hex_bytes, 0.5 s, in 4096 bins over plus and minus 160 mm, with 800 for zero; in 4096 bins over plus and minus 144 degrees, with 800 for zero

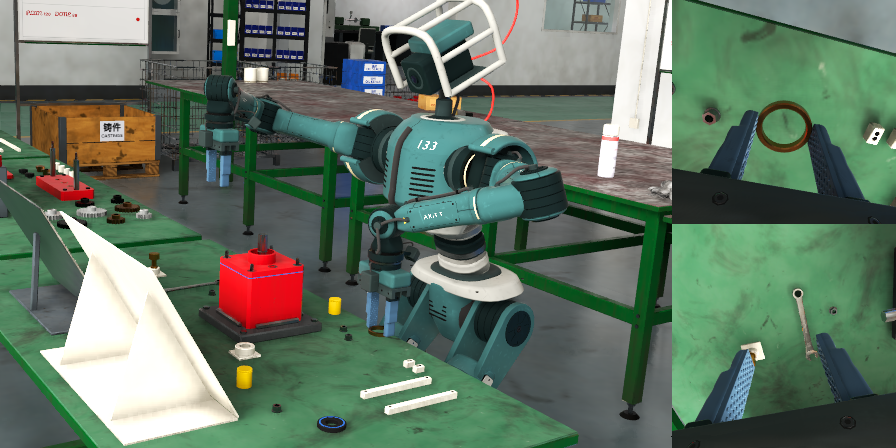R -253 406 2121, 0 100 -1, 56 0 -83, 56. L 121 604 1721, 0 100 1, 56 1 -83, 45. Base. Camera 654, 1 23 97, 100 -6 0

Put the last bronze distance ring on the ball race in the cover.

8008008008008008007E85ED457305800800800A14800800800
